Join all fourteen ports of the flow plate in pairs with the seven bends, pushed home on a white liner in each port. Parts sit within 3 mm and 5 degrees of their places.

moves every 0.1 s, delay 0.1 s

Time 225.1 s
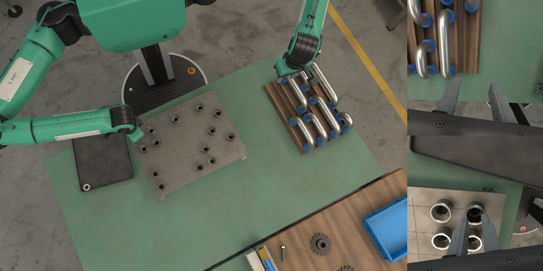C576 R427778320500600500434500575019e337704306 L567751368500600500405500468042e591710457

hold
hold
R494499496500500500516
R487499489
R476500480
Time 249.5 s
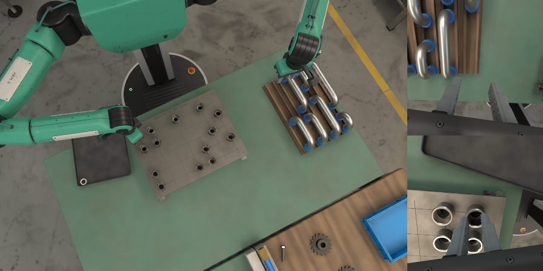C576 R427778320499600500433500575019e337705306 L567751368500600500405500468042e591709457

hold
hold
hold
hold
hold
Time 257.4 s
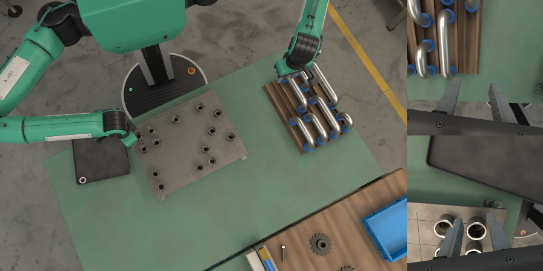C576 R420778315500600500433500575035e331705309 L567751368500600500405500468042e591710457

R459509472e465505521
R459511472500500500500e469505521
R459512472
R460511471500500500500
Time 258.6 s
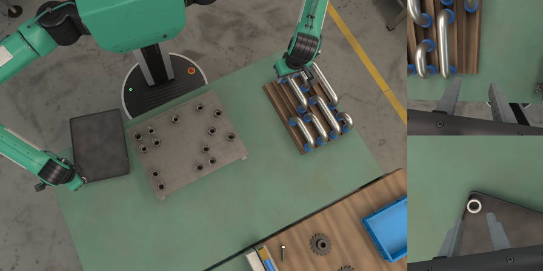C576 R371792279500600500433500575035e299711332 L567751368500600500405500468042e591709457

hold
hold
hold
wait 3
R501499501
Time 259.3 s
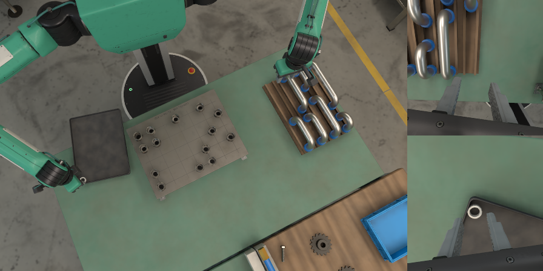C576 R370792278500600500433500575035e299711332 L567751368500600500405500468042e591709457

hold
hold
hold
R499508501
R498515501
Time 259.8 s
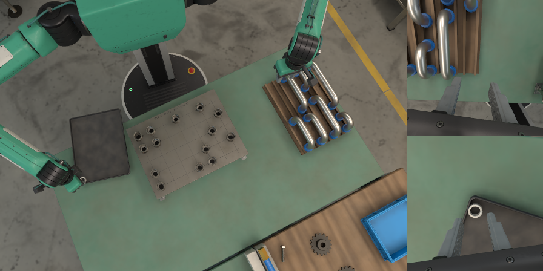C576 R370792278500600500433500575035e299711332 L567751368500600500405500468042e591709457

R498515501
R499511501
R500509501500500500500
R500507501
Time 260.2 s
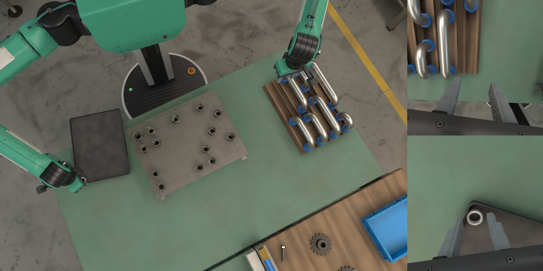C576 R370798278500600500433500575035e300712331 L567751368500600500405500468042e591709457

R499505501
R499506501500500500484
hold
hold
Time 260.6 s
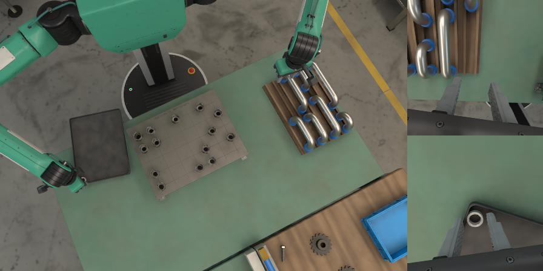C576 R370799278500600499433501575035e300713331 L567751368500600500405500468042e591709457

hold
R498504502
R499497503
R503489506
R515480512
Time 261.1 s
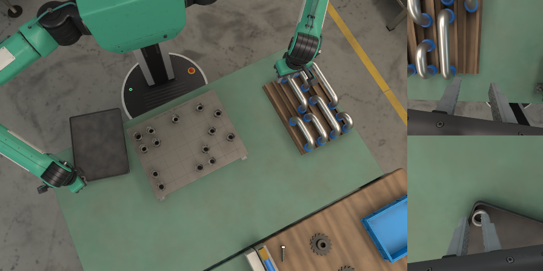C576 R370799278500600499433501575019e300713331 L567751368500600500405500468042e591709457

R526476521
R536478527e512492488
R541482530e517491483
R542484531
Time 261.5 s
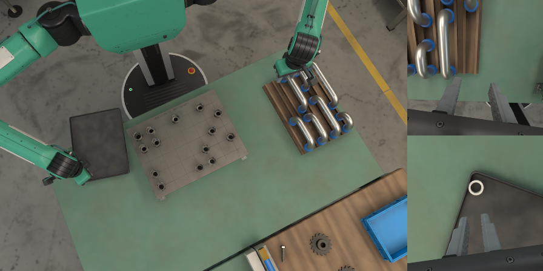C576 R381790286500600499433500575019e302710329 L567751368500600500405500468042e591709457

R542484532
R542484532
R542484532
R542484532e534490476
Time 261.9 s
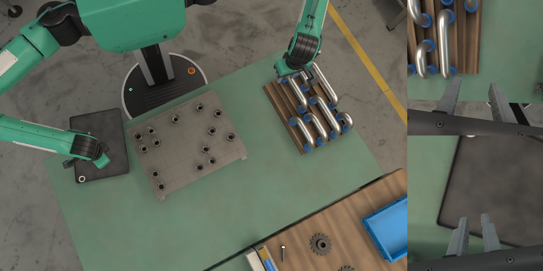C576 R399783300500600500434500575019e311708321 L567751368500600500405500468042e591709457

R542485531e537489476
R542489531e542493476
R539494530e542497478 Le501503498
R529499523e533499484
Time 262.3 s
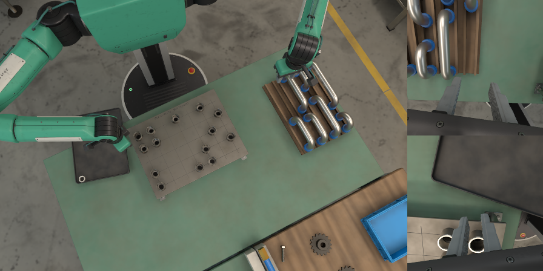C576 R418777313499600500433500575019e327704311 L567751368500600500405500468042e591709457

R518504514
R508503507
hold
hold
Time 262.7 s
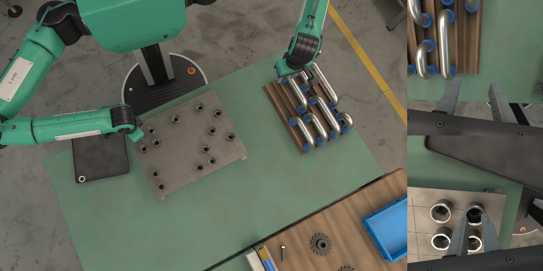C576 R427778321499600500433499575019e338704306 L567751368500600500405500468042e591709457

hold
hold
hold
R498500500
hold
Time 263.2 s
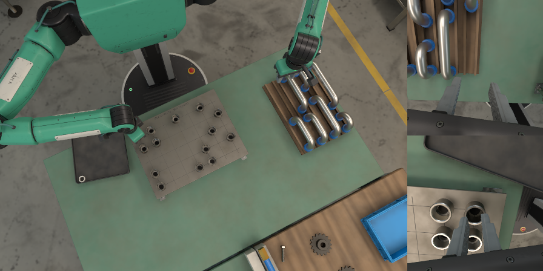C576 R427778321500600500433500575019e338704306 L567751368500600500405500468042e591709457

hold
hold
R493499497500500500516
R485499492
R474500484
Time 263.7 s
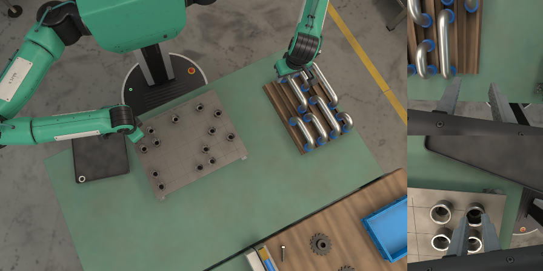C576 R426778320500600500433500575020e336704306 L567751368500600500405500468042e591709457

R464503477
R459507474
R458509473e465504522
R459510473e468504522
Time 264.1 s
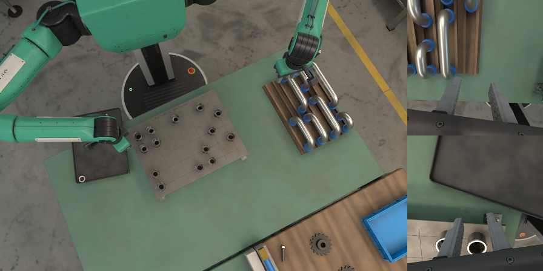C576 R413780310500600500433500575035e321706314 L567751368500600500405500468042e591709457

R459511473e473505521
R459511473
R459511473
R459511473
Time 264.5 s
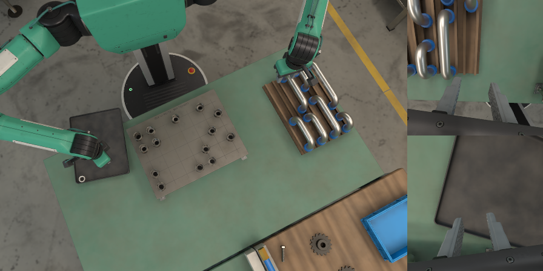C576 R395784298500600500433500575035e308708323 L567751368500600500405500468042e591710457

R459511473
R460510474
R464509476e490501511
R473507482e495499506
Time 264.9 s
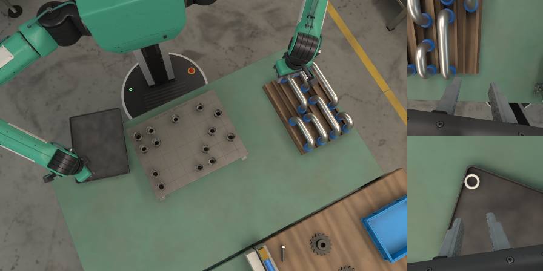C576 R377790285500600500433500575035e300711331 L567751368500600500405500468042e591710457

R483504489
R492501495
hold
hold
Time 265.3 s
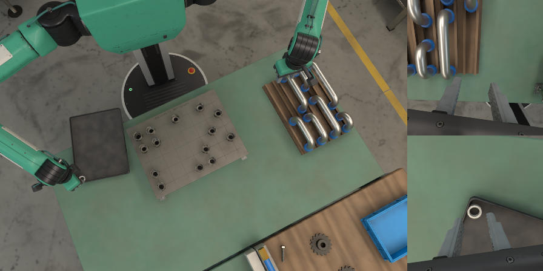C576 R369792279500600500433500575035e298711334 L567751368500600500405500468042e591710457

hold
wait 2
R501499501
hold
hold
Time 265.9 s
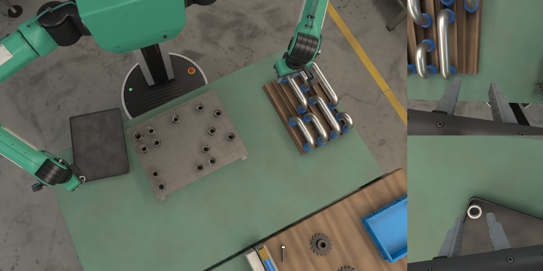C576 R369792279500600500433500575035e298711334 L567751368500600500405500468042e591710456

hold
R499507501
R499515501
R499515500
R499511500
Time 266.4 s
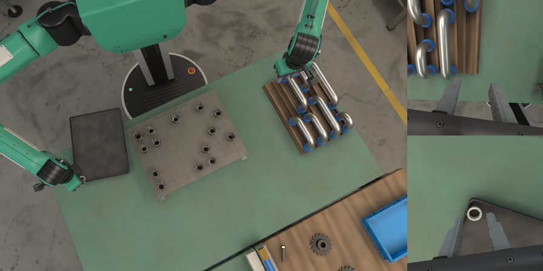C576 R369795279500600500433500575035e298712333 L567751368500600500405500468042e591710456

R499509501
R500507501
R500505501
R500505501501500500485
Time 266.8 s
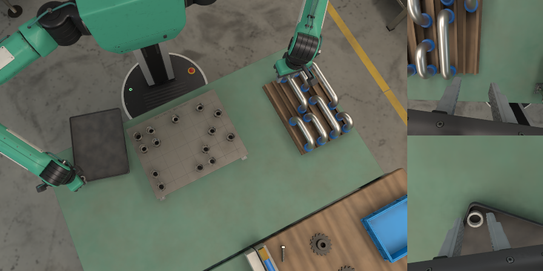C576 R369799279500600499433500575034e299713332 L567750368500600500405500468042e591710456

hold
R499506502
hold
R498504503
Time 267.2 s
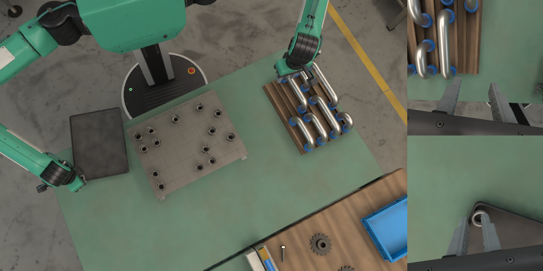C576 R369799279500600500433501575019e299713332 L567751368500600500405500468042e591710456

R499497504
R503489506
R515480512
R527476520
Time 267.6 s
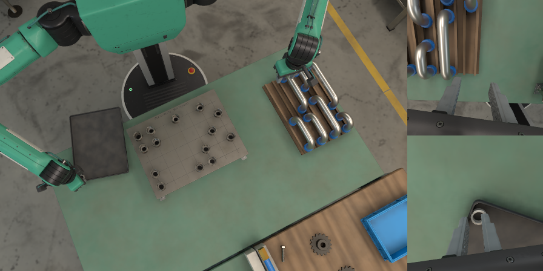C576 R370797280500600500433500575019e299713332 L567751368500600500405500468042e591710456

R537478526e511492488
R541482529e516490483
R543484530
R543484531500500500500
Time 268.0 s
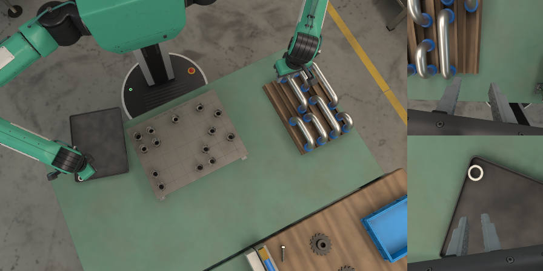C576 R385788290500600500433500575019e303709328 L567751368500600500405500468042e591709457

R542485531
R542484530
R543484531e535490475
R543484531e539489475
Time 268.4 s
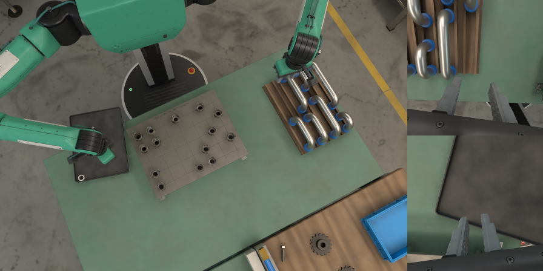C576 R403782304500600500434500575019e314707319 L567751368500600500405500468042e591709457

R543489531e540493476
R539495529e541497479
R529499522
R518502513
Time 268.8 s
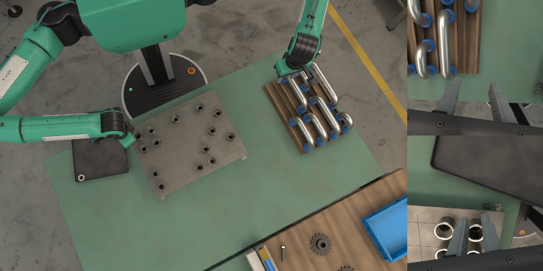C576 R422777317499600500433499575019e332704308 L567751368500600500405500468042e591710456

R508503507
hold
hold
hold
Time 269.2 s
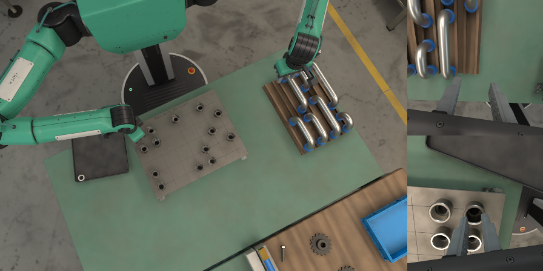C576 R427778321499600501434499575019e338704306 L567751368500600500405500468042e591710456

R499499500499500500500
hold
R496500499500500500516
R490499495
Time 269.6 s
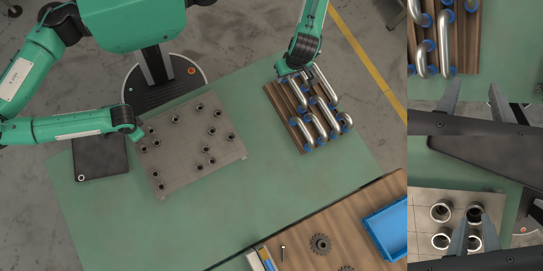C576 R427778321500600500433500575019e338704306 L567751368500600500405500468042e591710456

R480500488
R468502481
R461505476e462503519
R458508474e461503522
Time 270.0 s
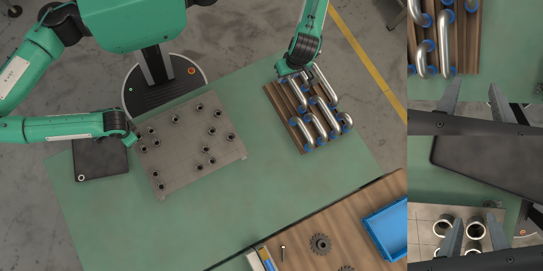C576 R420778315500600500434500575035e328705310 L567751368500600500405500468042e591710456

R458510474e466505522
R458511474e468508523
R458511473500500500500e472504522
R458511474
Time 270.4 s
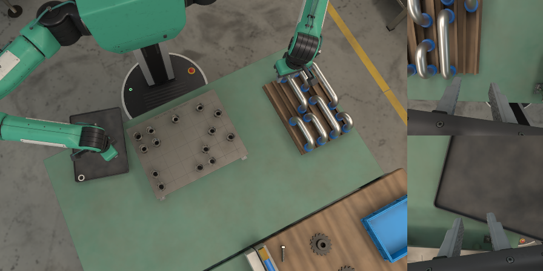C576 R401783303500600500433500575035e312707320 L567751368500600500405500468042e591709457

R458510474
R458512474
R460510474
R461510475
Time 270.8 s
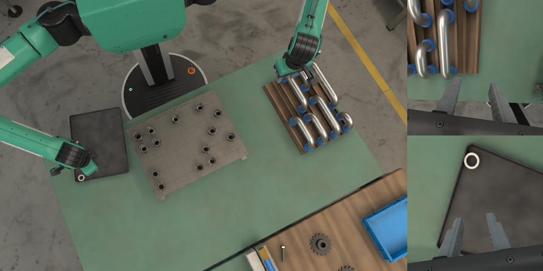C576 R383788291500600500434500575035e302710329 L567751368500600500405500468042e591710457

R467508480
R477505486
R488502492
R496501498
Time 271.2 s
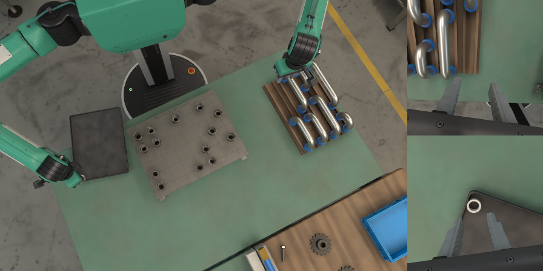C576 R369792281500600500433500575035e297711334 L567751368500600500405500468042e591710457

hold
R500499501
hold
R499503501
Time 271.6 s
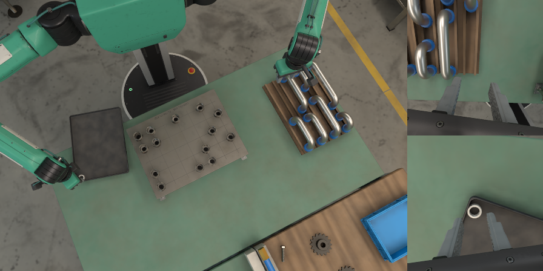C576 R368792281500600500434500575035e297712335 L567751368500600500405500468042e591710456

R499511500
R499515500e504502495
R500513501e504501494
R500510501e503501496
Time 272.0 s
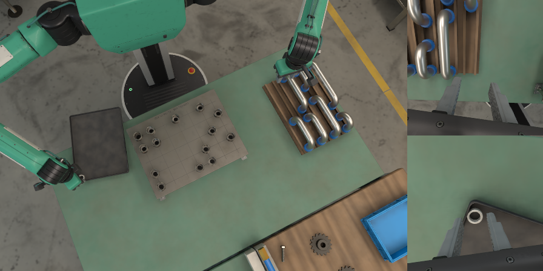C576 R368797280500600500434500575035e297712334 L567751368500600500405500468042e591709456

R500508501
R500505501
R499505501
R499506501501500500484
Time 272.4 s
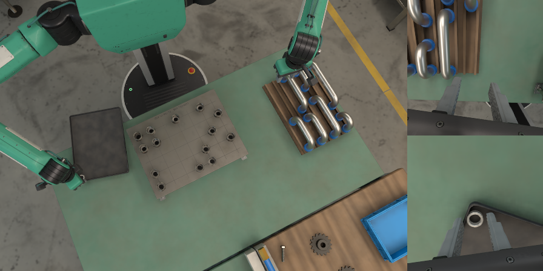C576 R368799280500600499434501575035e298713333 L567750368500600500405500468042e591710456

hold
hold
hold
R499501503
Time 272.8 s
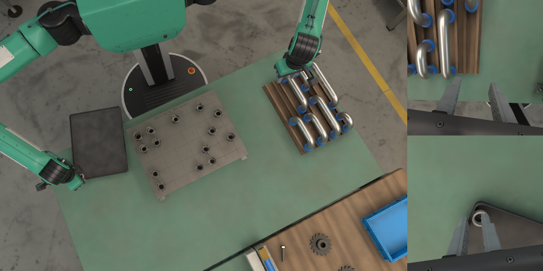C576 R369799280501600499434501575019e298713333 L567751368500600500405500468042e591710456

R500493504
R509484508
R522477516
R533477523
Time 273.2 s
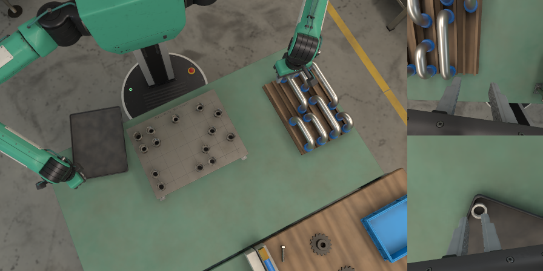C576 R371795282500600500434500575019e298712333 L567751368500600500405500468042e591710456

R539481527e515492484
R542483529
R544484530500500500500
R544485530
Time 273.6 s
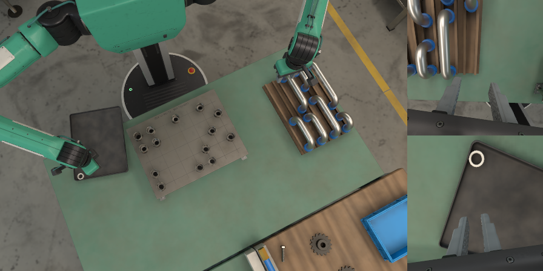C576 R389786294500600500434500575019e303709328 L567751368500600500405500468042e591709457

R543484530e529491476
R543484530
R544483530
R544486530
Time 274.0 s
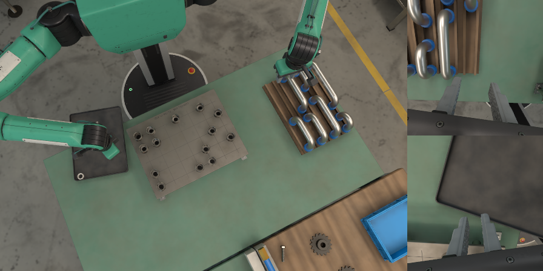C576 R408780307500600500434500575019e315706318 L567751368500600500405500468042e591710456

R543491529
R535497525e539495480
R524502517
R513504510
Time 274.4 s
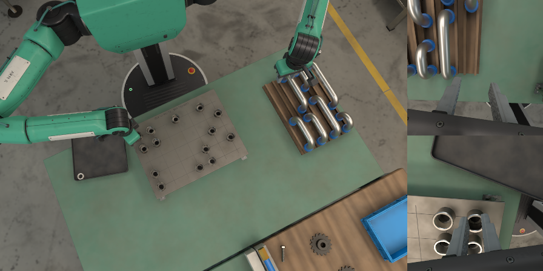C576 R425777319499600500434499575019e333703308 L567751368500600500405500468042e591709457

hold
R499500501
hold
hold
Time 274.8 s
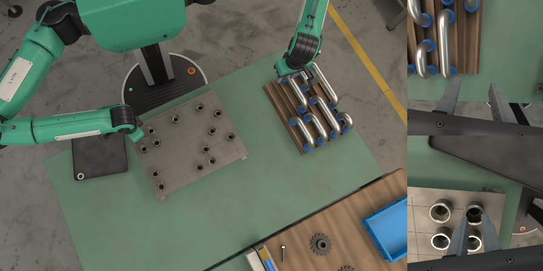C576 R427778321500600501434499575019e338704306 L567751368500600500405500468042e591709457

R499499500
R499499500499500500500
R498499500
hold
hold
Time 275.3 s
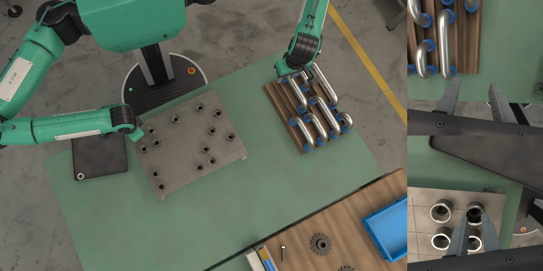C576 R427778321500600500434500575019e338704306 L567751368500600500405500468042e591709457

hold
R493499496500500500516
R485499491
R473501485
R464503480
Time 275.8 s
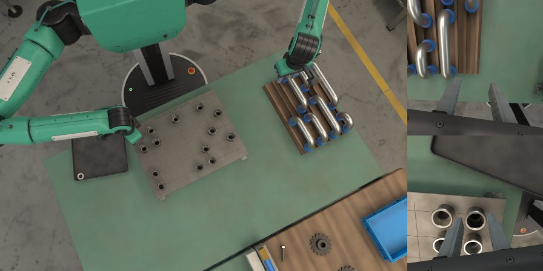C576 R424778318499600500434500575035e334704307 L567751368500600500405500468042e591709457

R459507476
R457509475e463503523
R457511475
R458511474500500500500
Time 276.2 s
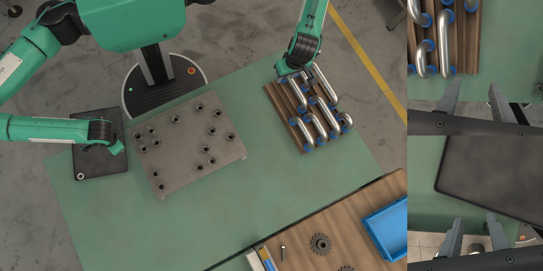C576 R408781308500600500434500575035e317706316 L567751368500600500405500468042e591708457

R457511475
R457511475
R458511475
R458511475500500500500
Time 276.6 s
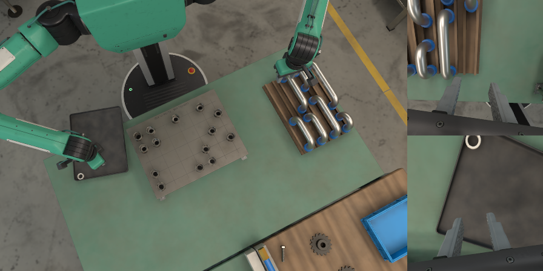C576 R389786296500600500434500575035e304709327 L567751368500600500405500468042e591708457

R459510475e487500516
R463509477
R472506483
R482504490
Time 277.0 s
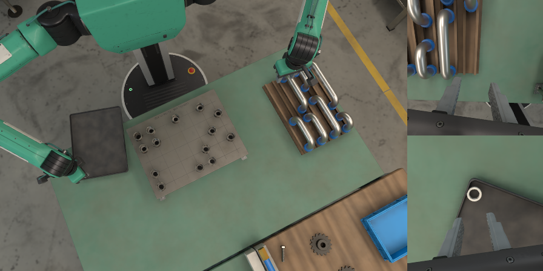C576 R372791285500600500433500575035e297710334 L567751368500600500405500468042e591709457

R492502496
R498500500
hold
hold
hold
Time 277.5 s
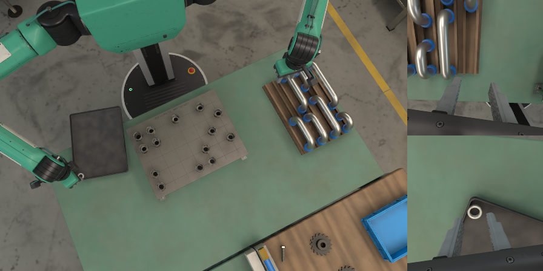C576 R367792282500600500434500575035e296710336 L567751368500600500405500468042e591709457

hold
hold
R501499502
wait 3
R499508500
